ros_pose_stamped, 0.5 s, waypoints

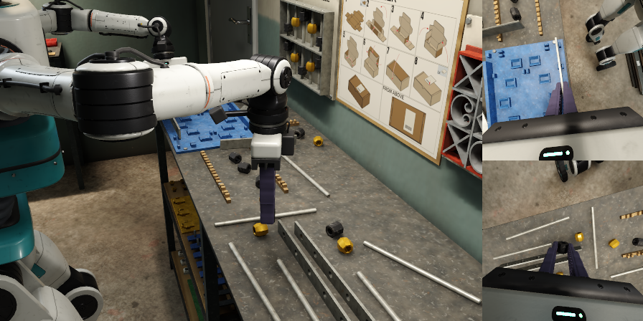R 443 -397 88, 0 0 -100, 54 84 0, 25. L 487 259 63, -6 -34 -94, -99 17 0, 5. Base. Camera 73 -1041 552, 40 81 -43, 89 -45 -2
right_pose: {position: {x: 0.4434, y: -0.3972, z: 0.0883}, orientation: {x: -0.284, y: -0.959, z: 0.001, w: 0.001}}
right_gripper: {position: 0.0254}
left_pose: {position: {x: 0.4866, y: 0.2594, z: 0.0631}, orientation: {x: 0.635, y: -0.752, z: 0.111, w: 0.135}}
left_gripper: {position: 0.0047}
base: {forward: 0.0000, left: 0.0000, turn_left: 0.000}

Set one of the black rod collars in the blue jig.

right_pose: {position: {x: 0.4433, y: -0.3972, z: 0.0886}, orientation: {x: -0.284, y: -0.959, z: 0.001, w: 0.000}}
right_gripper: {position: 0.0001}
left_pose: {position: {x: 0.4876, y: 0.2596, z: 0.0545}, orientation: {x: 0.630, y: -0.757, z: 0.109, w: 0.133}}
left_gripper: {position: 0.0000}
